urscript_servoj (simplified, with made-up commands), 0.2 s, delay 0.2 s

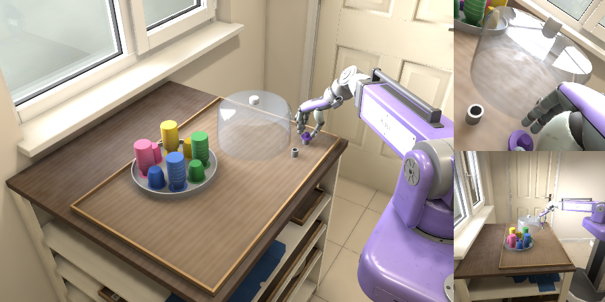R joints 47 81 28 37 -67 -59, 499 -314 55, 0 16 -99, 100 8 1, 27, tips 15 26 122, 21 69 123, 4 69 123, -13 69 120, -28 72 108. Torso joints 688. Base. Camera 37 760 856, 47 -64 -61, -82 -57 -3
servoj([0.8268, 1.4169, 0.028, 0.6492, -1.1661, -1.0357])
rq_move(180)
set_thumb([0.015, 0.026, 0.122])
set_index([0.021, 0.069, 0.123])
set_middle([0.004, 0.069, 0.123])
set_ring([-0.013, 0.069, 0.120])
set_little([-0.028, 0.072, 0.108])
set_torso([0.688])
set_base([0.000, 0.000, 0.0000])

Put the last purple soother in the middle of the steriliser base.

servoj([0.8276, 1.4097, 0.028, 0.6504, -1.1602, -1.0411])
rq_move(181)
set_thumb([0.015, 0.027, 0.122])
set_middle([0.004, 0.068, 0.123])
set_ring([-0.013, 0.067, 0.120])
set_little([-0.028, 0.073, 0.108])
set_base([0.000, 0.000, 0.0001])
